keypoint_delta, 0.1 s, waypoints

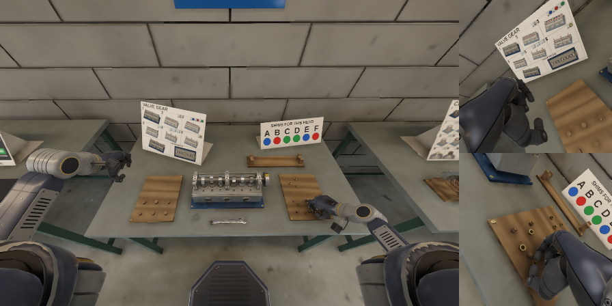R 401 732 267, 0 100 0, -48 0 88, 2, tips 18 34 106, 19 58 108, 6 43 69, -9 40 61, -21 39 55. L -402 500 337, 0 100 0, 1 0 -100, 20, tips 17 -22 106, 17 -72 108, 6 -43 74, -10 -40 66, -22 -39 60. Base. Head 0 49. Camera 743, 0 75 66, 100 0 0

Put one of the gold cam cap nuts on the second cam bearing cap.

R498481501498499504502499496t500505498i501494497m500500497r500500497l500500498 L500500500499500495499500504i500499500m500500500r500500500l500500500 B500500500 E498500
